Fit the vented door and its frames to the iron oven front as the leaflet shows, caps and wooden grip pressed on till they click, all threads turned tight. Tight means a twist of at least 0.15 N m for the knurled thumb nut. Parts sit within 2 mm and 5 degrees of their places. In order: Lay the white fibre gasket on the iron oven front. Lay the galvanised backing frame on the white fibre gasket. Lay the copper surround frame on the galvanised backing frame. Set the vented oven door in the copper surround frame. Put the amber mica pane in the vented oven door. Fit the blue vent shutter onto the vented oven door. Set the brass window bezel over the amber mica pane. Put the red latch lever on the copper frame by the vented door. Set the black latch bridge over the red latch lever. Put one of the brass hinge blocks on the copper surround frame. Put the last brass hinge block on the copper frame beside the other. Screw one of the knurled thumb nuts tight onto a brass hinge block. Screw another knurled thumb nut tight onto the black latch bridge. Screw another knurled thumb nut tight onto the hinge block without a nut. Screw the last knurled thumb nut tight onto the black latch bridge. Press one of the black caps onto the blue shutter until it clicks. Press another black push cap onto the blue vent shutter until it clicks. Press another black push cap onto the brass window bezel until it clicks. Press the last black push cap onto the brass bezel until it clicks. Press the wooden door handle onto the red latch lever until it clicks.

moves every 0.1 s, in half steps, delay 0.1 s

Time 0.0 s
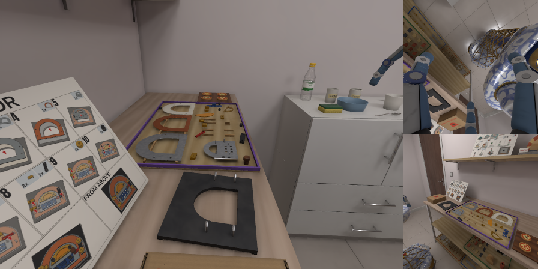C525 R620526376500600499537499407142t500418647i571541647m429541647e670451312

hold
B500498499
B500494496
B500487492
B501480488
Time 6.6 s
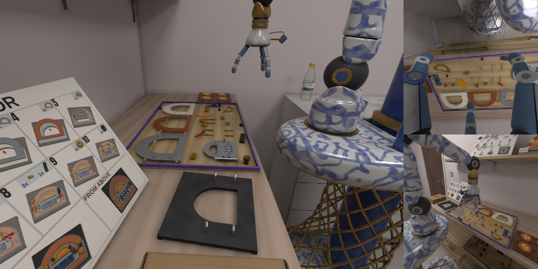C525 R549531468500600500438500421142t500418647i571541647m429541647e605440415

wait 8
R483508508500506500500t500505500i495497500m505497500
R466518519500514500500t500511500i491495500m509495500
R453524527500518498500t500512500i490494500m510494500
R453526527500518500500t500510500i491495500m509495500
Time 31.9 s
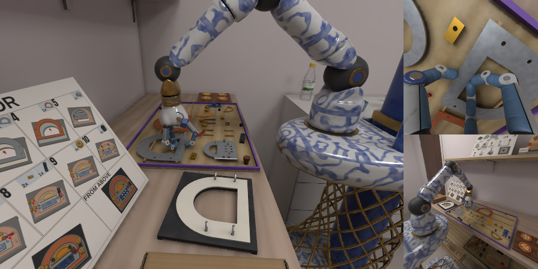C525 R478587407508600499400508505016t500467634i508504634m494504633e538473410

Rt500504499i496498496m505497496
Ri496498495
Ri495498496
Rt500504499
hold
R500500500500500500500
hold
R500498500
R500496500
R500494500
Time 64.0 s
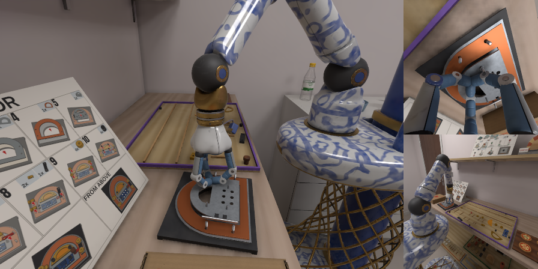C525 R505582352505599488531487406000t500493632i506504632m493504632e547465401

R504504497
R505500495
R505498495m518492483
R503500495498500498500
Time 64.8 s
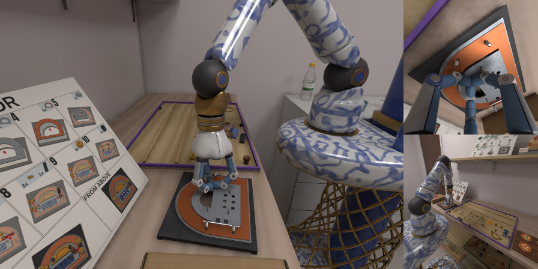C525 R506584351506599485531484406000t500493632i506504632m493504632e546466402

R498502502495500497500
R498500502
R499500504
R499500504
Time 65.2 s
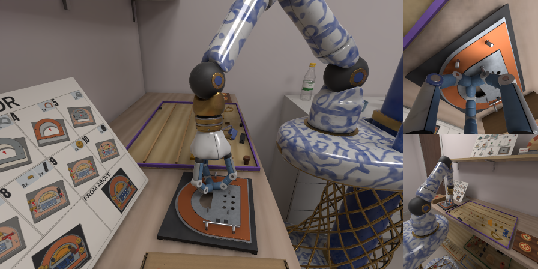C525 R505584351508598483530481407000t500493632i506504632m493504632e545467404

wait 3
Rt500505496i492496495m510495492
Rt500501500i499500500m501500500
Rt500499500i501500500m499500500
Rt500498500i501501500m499501500
Rt500497500i502501500m499501500
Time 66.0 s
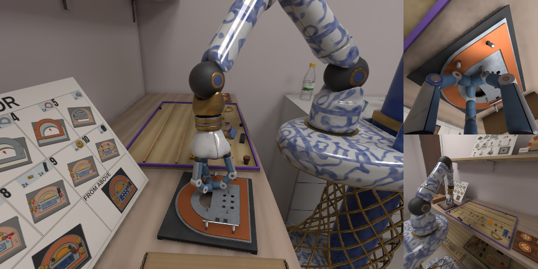C525 R505584351508598483530481407002t500492632i508505632m491505633e545467404

Rt500496500i502502500m498501500
Rt500492501i506504500m494503500
Rt500491501i505503500m494504499
Rt500491502m496502500
Rt500493502m499501500
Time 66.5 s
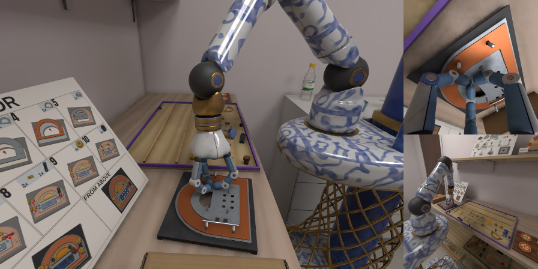C525 R505584351508598483530481407014t500486631i513508632m486508632e545467404

hold
Rt500496503
R500496502
R500486502
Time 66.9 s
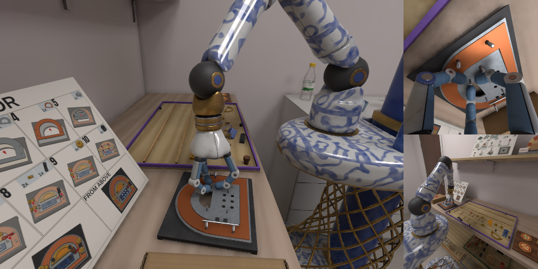C525 R505584351508598483530481407017t500482632i514508632m486508632e545466404

R500480500504500501500t500498502
R502480498511500507500t500502500
R501482496516500510500t500504499
R502484498518500510500
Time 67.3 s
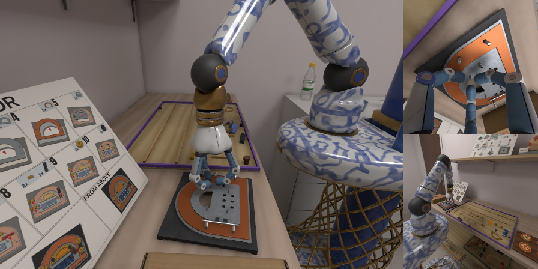C525 R505580351505599489531488406017t500482633i514508632m486508632e548464401

R500484498517502508500
R500488498515502506500
R500494498509500505500
R500498500
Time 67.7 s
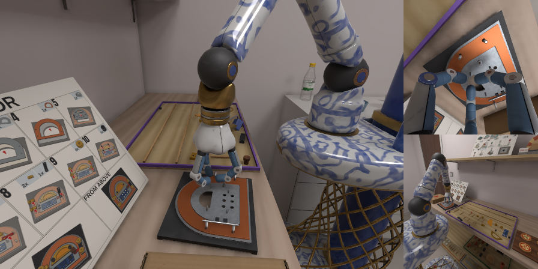C525 R505578351500600499531499405016t500484633i514508632m486508632e552462395

hold
hold
hold
R500490516500504500500t500494500i506503501m495503500
R501482538500508500500t500489500i510506500m490506500
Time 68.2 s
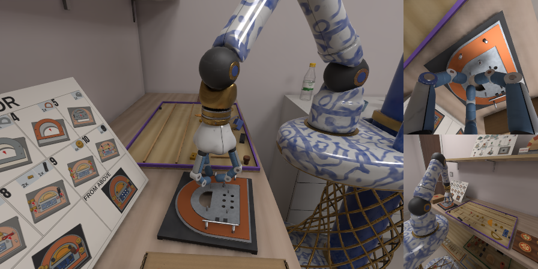C525 R505578352500600500530500405018t500483633i514509632m485509632e552461396

R504484570500516500500t500484501i514508502m486508502
R503492594500522498500t500485506i515508507m485508507
R503498619500526498500t500489506
R505498633502528498500
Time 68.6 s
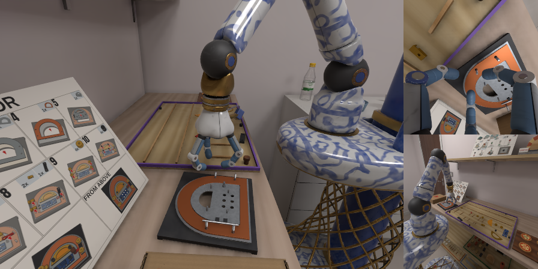C525 R505575370500600499517499401054t500465638i531517638m469518638e556456405

R505498637502530498500
R505500635500530498500
R503500637500530500500
R505500637502530500500
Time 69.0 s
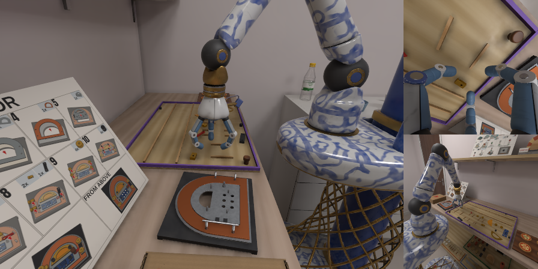C525 R506575399500600499495499400058t500463639i532518639m468518639e561453416

R505498637502530498500
R505500635502532498500
R503500635502532500500
R505498635502530500500
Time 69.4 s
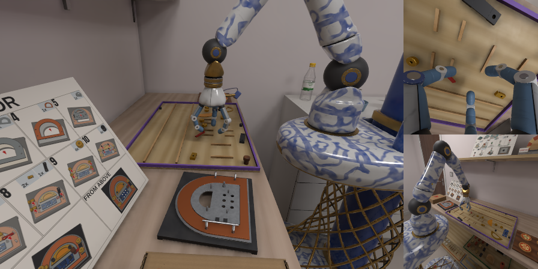C525 R507575427501600499473499404058t500463639i532518639m468518639e563452426

R505498637502530498500
R503498637502530498500
R503498635502530500500
R505498633502530500500
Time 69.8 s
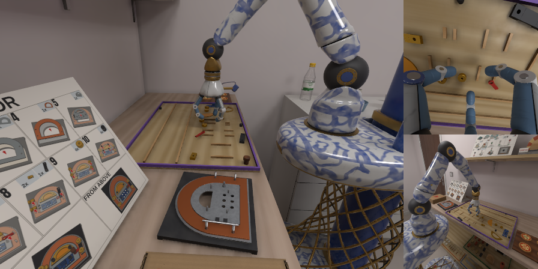C525 R507575455501600499453500412058t500463639i532518639m468518639e563455436

R505498633502530500500
R502500631502530500500
R502506617500526500500
R503514592500522500500
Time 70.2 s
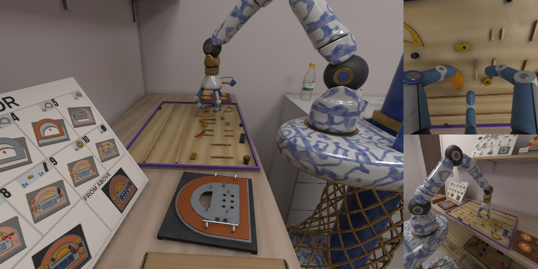C525 R508575482502600498436500423058t500463639i532518639m467518639e561461448

R502524556502514500500
R500530526
R499522508
hold
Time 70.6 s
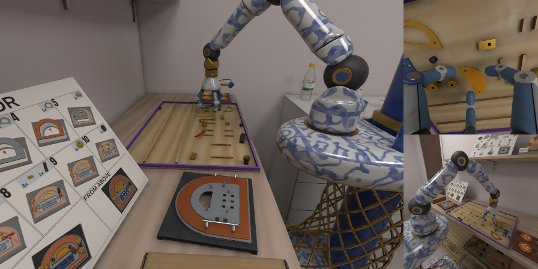C525 R508581490502600499431500428058t500463639i532518639m467518639e559465452

hold
hold
hold
hold
R493504505499502504500
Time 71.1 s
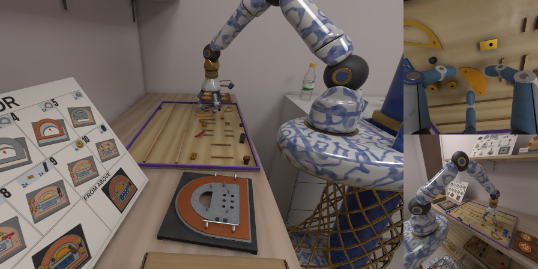C525 R508581490502600499431501428058t500463639i532518639m467518639e559465452

R487510508499502508500
R489518508499500506500
R496524503
R498524500
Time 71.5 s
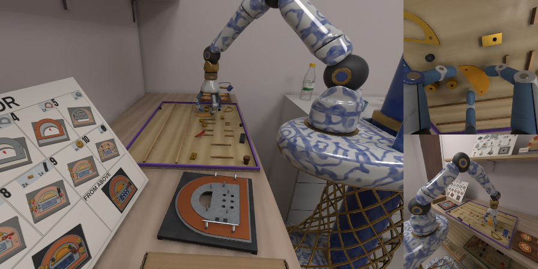C525 R506584491498600498431498428059t500463639i532518639m467518639e558467455

R500518500
R500508500
hold
hold
R500504500t500501500i499500500m501500500
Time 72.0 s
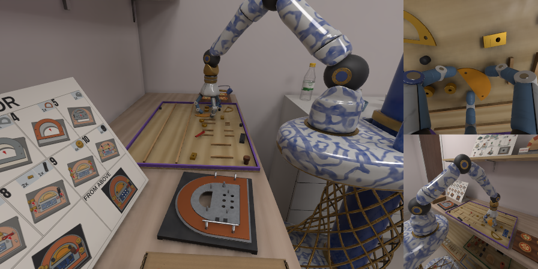C525 R506586491498600498431498428058t500463639i532518639m468518639e557468455

R500506500t500504499i495497499m505497499
R500508500t500505498i494497498m506497498
R500508500
R500510500
R500510498
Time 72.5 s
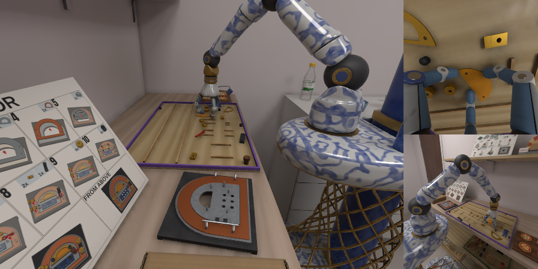C525 R506587491498600499431498428048t500467637i528516637m473516638e557469455

Rt500501500m501499499
Ri499499500
Rt500501500
Rt500502499i498499499m502500498
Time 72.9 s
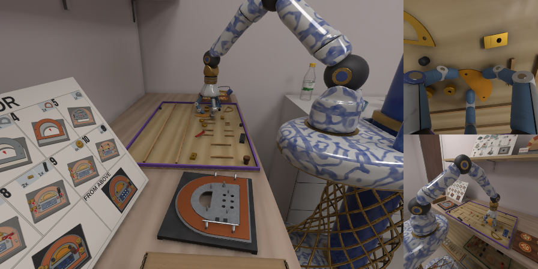C525 R506587491498600499431498428047t500467636i527515636m473515637e557469456

R500506500
R500496500t500502498i497499498m502500497
R500484500502500500500t500502498m502499498
R500476500504500497500
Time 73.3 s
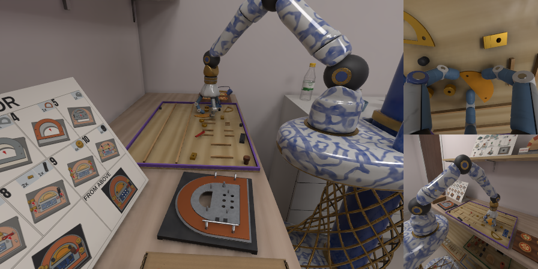C525 R506586491498600499431498428042t500470634i525514634m475514634e557468455

R500478500i500500498m500500498
R500486500
Rm499501499
hold
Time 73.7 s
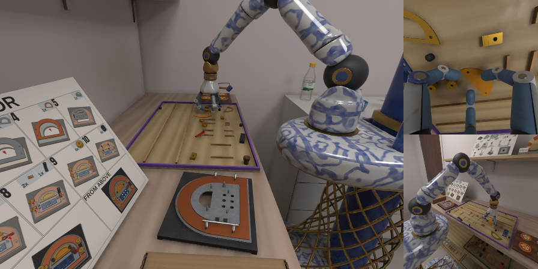C525 R506583491499600500431500428042t500470633i525514633m475514632e558467454

hold
Rt500496502i506503504m495503504
Rt500493505i508504507m493504507
Ri507504506
hold
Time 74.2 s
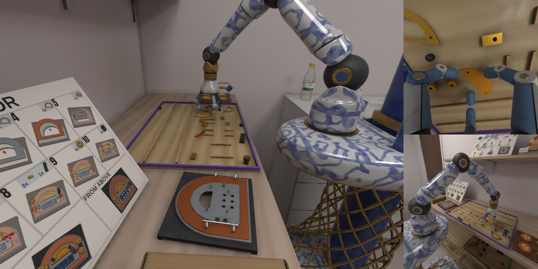C525 R506583491499600500431499428056t500465637i532518638m469518638e558467454

hold
hold
hold
hold
